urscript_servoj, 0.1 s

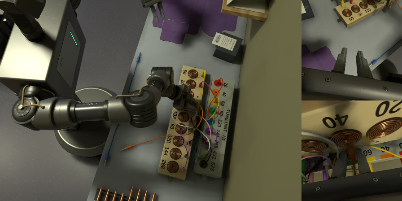R joints 100 -1 -125 87 -63 -36 10, 676 -76 61, 73 -13 -67, 17 99 0, 22. L joints 110 75 -98 128 -53 10 95, 478 300 212, 39 -55 -74, -82 -57 0, 22. Torso joints 667. Base. Camera 495 -482 1138, -3 36 -93, 100 8 0
servoj([1.7437, -0.0207, -2.1902, 1.5143, -1.0909, -0.6243, 0.1760]) # right
rq_move(203) # right
servoj([1.9181, 1.3010, -1.7064, 2.2305, -0.9230, 0.1720, 1.6662]) # left
rq_move(204) # left
set_torso([0.667])
set_base([0.000, 0.000, 0.0000])

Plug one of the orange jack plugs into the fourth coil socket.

servoj([1.7439, -0.0213, -2.1875, 1.5183, -1.0949, -0.6221, 0.1803]) # right
servoj([1.9170, 1.3009, -1.7070, 2.2304, -0.9221, 0.1709, 1.6656]) # left
set_base([0.000, 0.000, -0.0003])
